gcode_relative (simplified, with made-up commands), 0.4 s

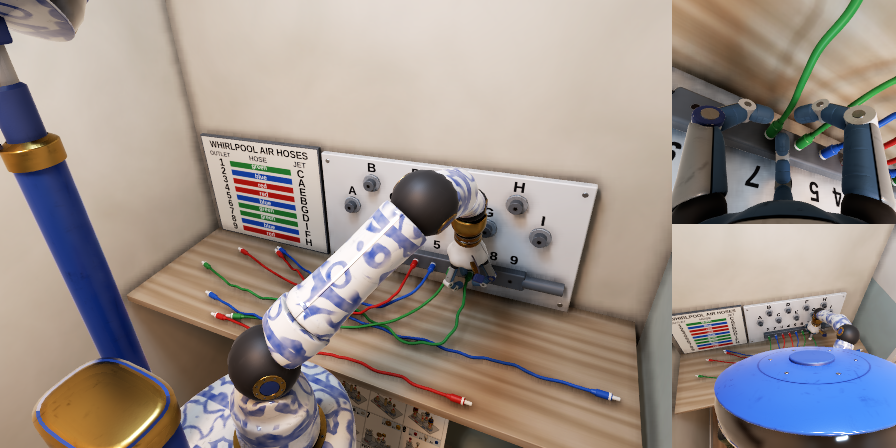R 609 -166 958, 22 2 -98, -2 100 1, 30, tips 0 -21 133, 18 10 133, -24 12 135. Base. Camera -286 -366 1655, 73 46 -50, 49 -87 -7

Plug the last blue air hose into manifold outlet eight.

G91 G1 X-44.9 Y-65.2 Z31.2 A1.7 B1.6 C-20.5 S26.9
M100 (middle) 13.1 -1.4 -3.0
